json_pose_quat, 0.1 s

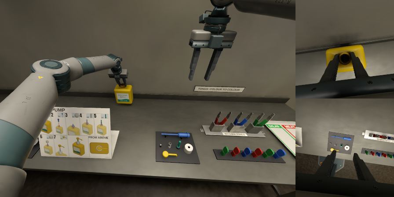R 570 -192 462, -1 0 -100, 0 -100 0, 55. L 910 242 201, 42 0 -91, -1 -100 0, 38. Base. Camera 145 4 682, 78 3 -63, 4 -100 0
{"right": {"position": [0.570, -0.192, 0.462], "rotation": [0.001, 1.000, -0.001, -0.003], "gripper": 0.055}, "left": {"position": [0.910, 0.242, 0.201], "rotation": [0.002, -0.976, 0.004, -0.216], "gripper": 0.038}, "base": [0.000, 0.000, 0.000]}

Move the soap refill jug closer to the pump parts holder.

{"right": {"position": [0.569, -0.193, 0.462], "rotation": [0.000, 1.000, -0.001, -0.002]}, "left": {"position": [0.887, 0.199, 0.210], "rotation": [0.001, -0.976, 0.005, -0.217], "gripper": 0.028}}
